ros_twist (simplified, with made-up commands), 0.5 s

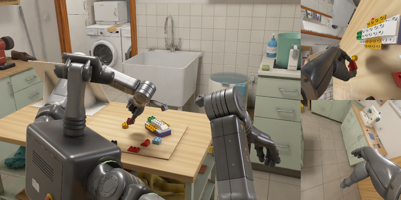R 330 -407 232, 0 0 -100, 98 -20 0, 96, tips 15 -12 123, 21 106 124, 4 106 125, -13 107 122, -28 104 102. L 472 274 85, -32 38 -87, -76 -66 -1, 15, tips 15 -26 124, 15 -67 125, 6 -44 63, -10 -42 56, -22 -41 51. Base. Camera -296 -776 687, 60 71 -36, 76 -65 -3

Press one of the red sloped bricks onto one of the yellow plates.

right_twist: {linear: {x: 0.001, y: 0.000, z: 0.000}, angular: {x: 0.00, y: 0.00, z: 0.00}}
right_gripper: {position: 0.096}
right_thumb: {thumb_x: 0.000, thumb_y: 0.000, thumb_z: 0.000}
right_index: {index_x: 0.000, index_y: 0.000, index_z: 0.000}
right_middle: {middle_x: 0.000, middle_y: 0.000, middle_z: 0.000}
right_ring: {ring_x: 0.000, ring_y: 0.000, ring_z: 0.000}
right_little: {little_x: 0.000, little_y: 0.000, little_z: 0.000}
left_twist: {linear: {x: -0.020, y: -0.007, z: -0.098}, angular: {x: 0.32, y: 0.29, z: 0.00}}
left_gripper: {position: 0.000}
left_thumb: {thumb_x: 0.000, thumb_y: 0.000, thumb_z: 0.000}
left_index: {index_x: 0.000, index_y: 0.000, index_z: 0.000}
left_middle: {middle_x: 0.000, middle_y: 0.000, middle_z: 0.000}
left_ring: {ring_x: 0.000, ring_y: 0.000, ring_z: 0.000}
left_little: {little_x: 0.000, little_y: 0.000, little_z: 0.000}
cmd_vel: {linear: {x: 0.000, y: 0.000}, angular: {z: 0.000}}
